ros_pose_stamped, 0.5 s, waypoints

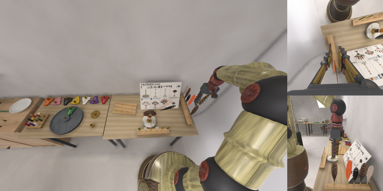R 545 -149 309, -7 6 -100, -3 100 6, 22. Base. Camera 52 203 939, 61 11 -79, 17 -98 0
pose: {position: {x: 0.5452, y: -0.1492, z: 0.3086}, orientation: {x: 0.018, y: -0.999, z: -0.029, w: 0.033}}
gripper: {position: 0.0220}
base: {forward: 0.0000, left: 0.0000, turn_left: 0.000}

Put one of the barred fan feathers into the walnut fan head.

pose: {position: {x: 0.5492, y: -0.1685, z: 0.2864}, orientation: {x: 0.098, y: -0.995, z: -0.002, w: 0.002}}
